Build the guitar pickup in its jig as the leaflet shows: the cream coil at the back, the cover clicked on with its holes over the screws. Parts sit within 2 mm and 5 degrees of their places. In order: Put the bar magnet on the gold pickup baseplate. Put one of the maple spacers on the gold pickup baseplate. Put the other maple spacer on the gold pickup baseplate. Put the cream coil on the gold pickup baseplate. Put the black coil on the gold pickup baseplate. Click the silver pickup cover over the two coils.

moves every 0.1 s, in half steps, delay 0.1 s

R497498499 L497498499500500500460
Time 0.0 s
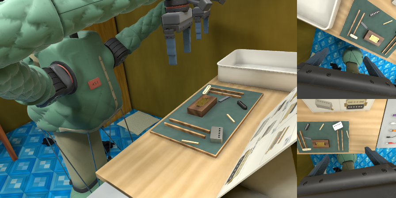C526 R520552414500600500454500411110e420515339 L558560516500600500454500411110e540525639

R488498488 L499502494500496500460
R474498472 L502508486500488500460
R457498454 L506518475500480500460
R446498441e444526473 L510526465500472500460
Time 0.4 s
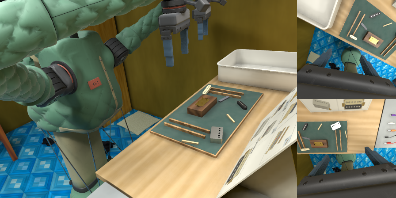C526 R516552408500600500454500411110e414518336 L559563513500600500461500408068e542525637

R441498435e435528473 L514532458500468500460
R440496433e433530474 L516534458500464500477
R439496431e433536474 L516536459500462500500
R438496434e432536476 L516538458499464498500
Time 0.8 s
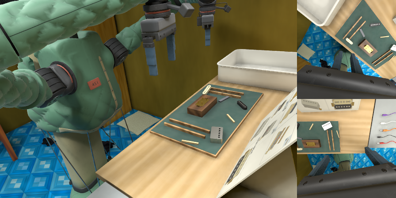C526 R503551394500600500454500411110e398524330 L563571504499600500487500401025e546522629

R441498435e436536481 L516538458499466498500
R440498433e434538482 L516540458500464500500
R440498433e438538485 L516542459500464500500
R439496436e439540487 L516546459499464498500
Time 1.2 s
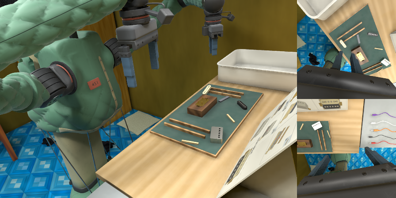C526 R491552380500600500454500411110e382532327 L566580495500600500513500401025e550520620

R439496436e440540490 L516552459499464498500
R443498438e444536493 L516556459500464500500
R451498448e454532495 L517564461500464500500
R461498459e466522498 L517572461500464500500
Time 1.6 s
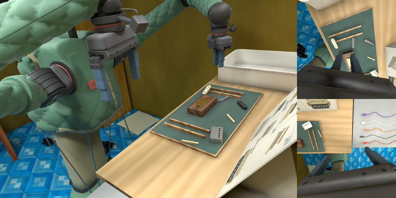C526 R480552368500600500454500411110e371539325 L570591487500600501536501407025e553520613

R478496477e484512499 L515578466497470499500
R490494493e499506498 L512584473497476499500
L509584485499482498500
L503582492500490500500e524528467
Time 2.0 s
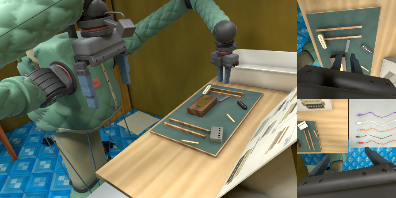C526 R476552363500600500454500411110e365542325 L573608479500600500555501417025e559523603

L501566497e520526476
L498548501e515522484
L499526503
L499512503
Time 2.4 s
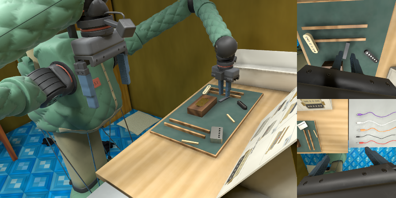C526 R475552363500600500454500411110e364542325 L573622479499600500557501418025e562528599

L499504503
hold
hold
hold
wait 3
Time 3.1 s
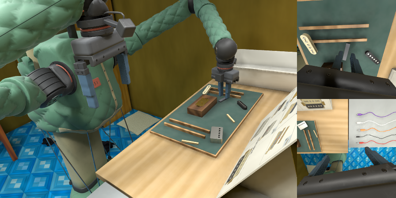C526 R476552363500600500454500411110e364542325 L573623479500600500557501418025e562529599

R498496505 L499496503
R498494505 L498494505
hold
hold
hold
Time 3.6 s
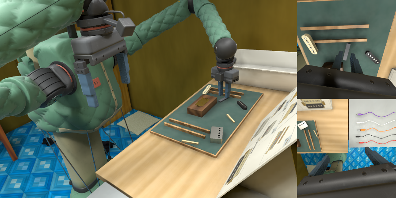C526 R475551363500600500454500411110e365542325 L573623479500600500557500418025e562528599

L500508504499498498500
L501516506
L499516507
L500510504
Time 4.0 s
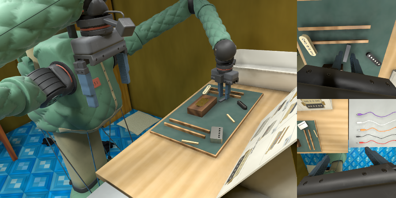C526 R475551363500600500454500411110e365542325 L573625479500600500558500418025e562529599

L499506503
hold
L498500501
L499498503498500501475
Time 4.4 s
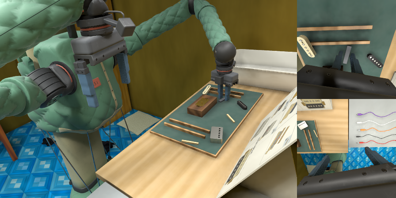C526 R475551363500600500454500411110e365542325 L573626480500600500558500418025e563530599

L499498503
hold
hold
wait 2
L499478503
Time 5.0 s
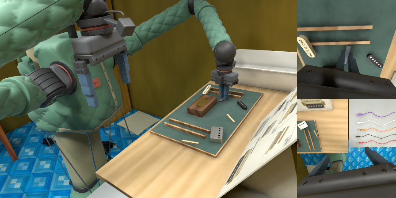C526 R475551363500600500454500411110e365542325 L573626480500600499558500418011e563531600

L499456503e495484494
L498436501e490474498
L492428497500498500500
L467442486500490500500
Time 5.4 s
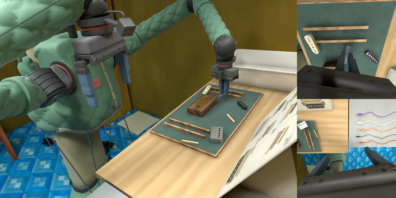C526 R475551363500600500454500411110e365542325 L573617479500600499558499419011e560525601

L438460471500484500500
L418480461500478500500e501466449
L411492455500476500500
L414500458501476502500
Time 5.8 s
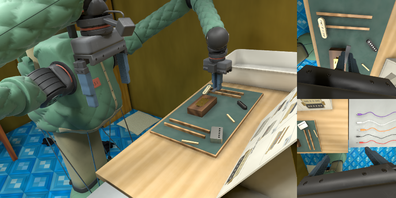C526 R475551363500600500454500411110e364542325 L562610474500600499566499425011e559520596

L427506466501480502500
L454512482498488501500
L477518493498494501500
L494514501e505504482
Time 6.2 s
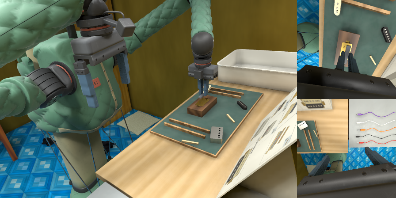C526 R475551363500600500454500411110e365542325 L546612466500600500576500435011e560516586

L498508501e503502483
L498502501e504502489
Le505504491
hold
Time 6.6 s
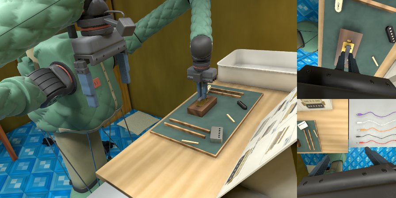C526 R475551363500600500454500411110e365542325 L546614466500600500577500436011e560515584

hold
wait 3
L499500503
L501506502
L501510502
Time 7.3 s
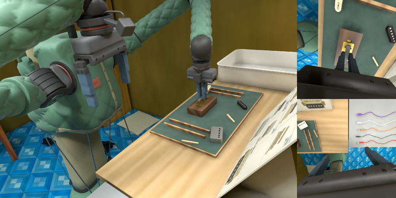C526 R475551363500600500454500411110e365542325 L546615466500600500577500436011e560515584

L499510503
L499510503
L499510503
L499508503
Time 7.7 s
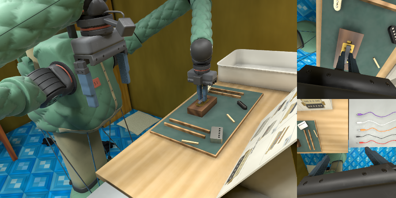C526 R475551363500600500454500411110e365542325 L546618466500600500577500436011e561517583

hold
hold
L499498503
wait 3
L499498503500500500510
L499498503500500500507
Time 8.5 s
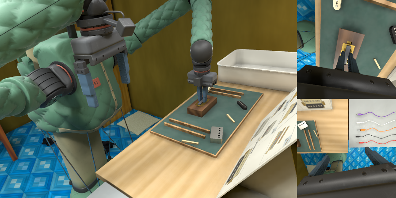C526 R475551363500600500454500411110e365542325 L546619466500600500577500436011e561517583

hold
hold
L498486501
L500462500
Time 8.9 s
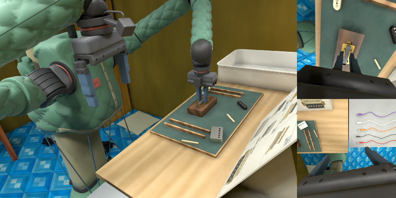C526 R475551363500600500454500411110e365542325 L546619466500600500577500436018e561517583

L508450490500510500540
L522454472500524500540
L532470459500534500540
L535484453500538500535e515516451
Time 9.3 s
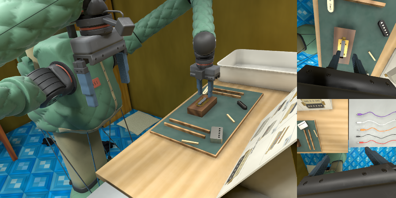C526 R475551363500600500454500411110e365542325 L550609460500600500567500425058e561516581

L539492451499540498500e515516447
L537496452499540498500e516520449
L535498453499540498500e516524449
L536502455500538500500e517528446
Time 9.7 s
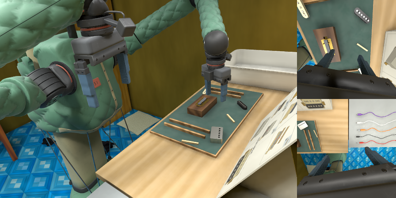C526 R476551363500600500454500411110e365542325 L557609451500600500545500411072e563518574

L536508455500538500500e517532446
L536516455499536498500e517536446
L528532465499530498500e517538455
L514548483499516498500e516540464
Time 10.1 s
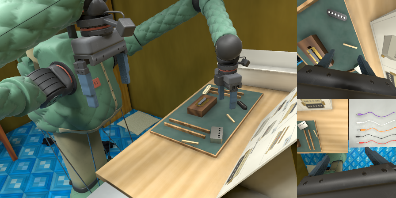C526 R475551363500600500454500411110e365542325 L565612440500600501519500402072e566524564

L504552494500506500500e512532474
L500544500
L499528503
L499516503497500499500
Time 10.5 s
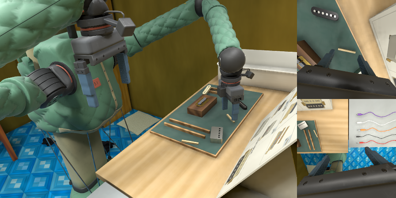C526 R475551363500600500454500411110e365542325 L566622438500600501514501401072e568529559

L499508503
hold
hold
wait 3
L501502502
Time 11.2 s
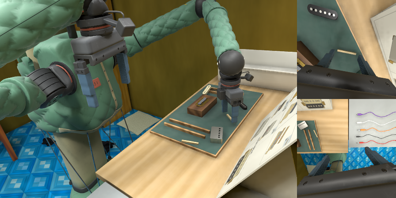C526 R475551363500600500454500411110e365542325 L566624438501600500514500401072e568531560

L501508502500498500500
L499508503
L499506503
hold
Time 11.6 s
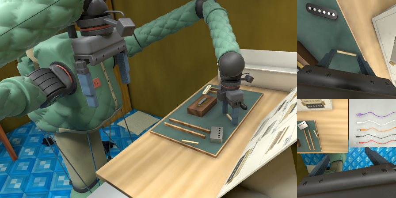C526 R475551363500600500454500411110e365542325 L566626438501600500514500401072e569532559

L499500503
L499498503500500500460
L499498503500500500460
L499496503500500500460
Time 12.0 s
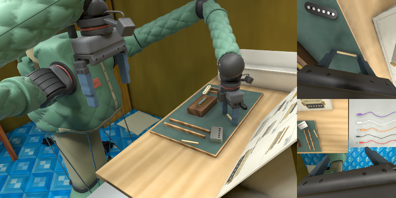C526 R475551363500600500454500411110e365542325 L566627438501600500514500401069e569532559

L499496503500500500490
L499498503500500500490
L499498503500500500490
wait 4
L498476501
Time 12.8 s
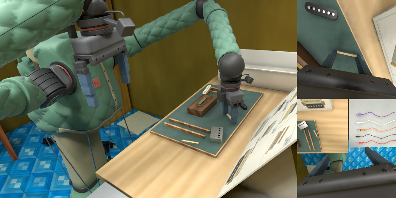C526 R475551363500600500454500411110e365542325 L566627438500600500514500401059e569532559

L499456503e494482496
L495436509499504498500
L489430514500512500500
L478442528500522500500
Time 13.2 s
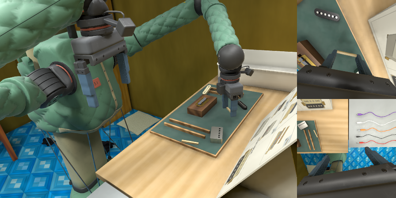C526 R475551363500600500454500411110e365542325 L566617439501600500512500401059e567528561

R500496504 L468464541500530500500
L465480547500534500500e498500534
L464490545501534502500e501506530
L462496546501536502500e501508530
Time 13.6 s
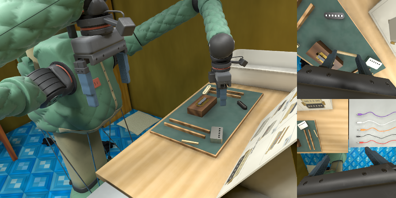C526 R475551363500600500454500411110e365542325 L559610447501600500490500401059e566525569

L462500546501536502500
L463498548500536500500
L463498548500534500500
L461498549500536500500
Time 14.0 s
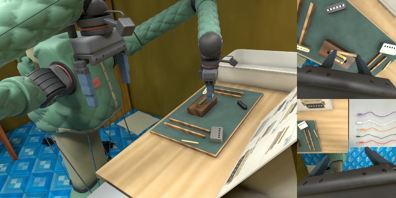C526 R475551363500600500454500411110e365542325 L551610457501600500464500407059e566526578

L462500546502536499500e499510527
L467502542502532499500e498506525
L469506538501528502500e499510522
L479512527501518502500e504516514
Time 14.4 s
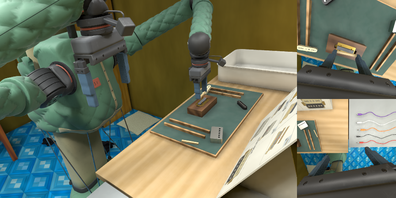C526 R475551363500600500454500411110e365542325 L544611466501600500442501419059e565527587

L489516514500510500500e506516499
L496514506
L497508503
hold
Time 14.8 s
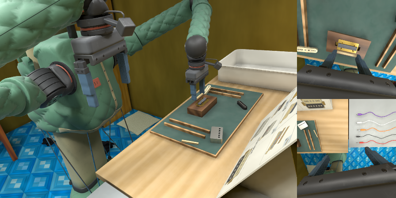C526 R475551363500600500454500411110e365542325 L542614469501600500436501423059e565529589

hold
hold
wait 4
L501504502
L502508504502502499500
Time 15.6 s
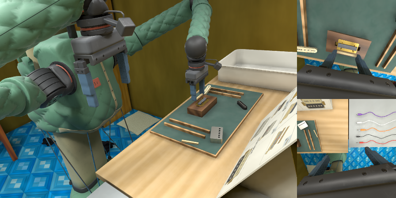C526 R475551363500600500454500411110e365542325 L542614469501600500436501423059e565530589

L500510504
L499510503
L499512503
L499512503
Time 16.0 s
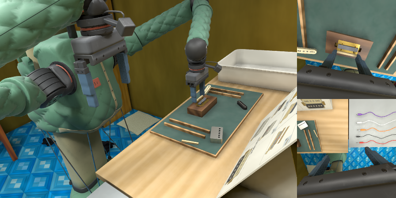C526 R475551363500600500454500411110e365542325 L542617469501600501436502423059e566531588

L498508501
hold
hold
hold
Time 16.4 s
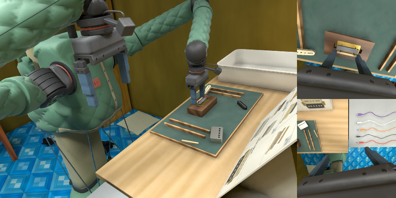C526 R475551363500600500454500411110e365542325 L542619469501600501436502423059e566532588

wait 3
L499498503500500500510
L499498503500500500507
hold
hold
L499486503
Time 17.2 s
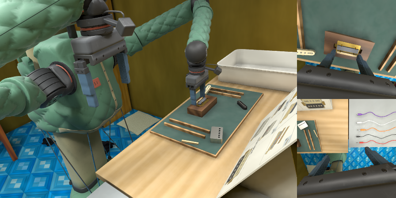C526 R475551363500600500454500411110e365542325 L542619469501600501436502423066e566532588

L499466503
L495452485498498501500e495478485
L487450458498494501500
L475462428500490500460
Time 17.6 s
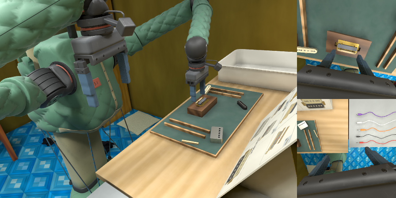C526 R475551363500600500454500411110e365542325 L542614468501600501436501423066e565529588

L471480408500488500460e508482393
L468492398500488500460e506486380
L467496401498488501480e502494380
L465496401498488501500e497496384
